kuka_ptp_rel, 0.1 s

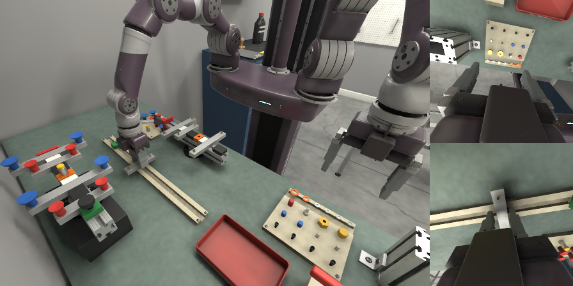R joints -1 49 24 79 0 29 1, 503 -179 36, 0 0 -100, 1 -100 0, 35. L joints 35 5 25 113 0 36 -35, 320 370 219, 0 1 -100, 0 -100 -1, 94. Torso joints 740. Base. Camera 710 333 501, -60 -51 -61, -66 75 3

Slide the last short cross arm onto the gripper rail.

R: PTP_REL {A1 -0.04, A2 0.44, A3 -0.08, A4 -0.39, A5 0.00, A6 0.03, A7 0.04}
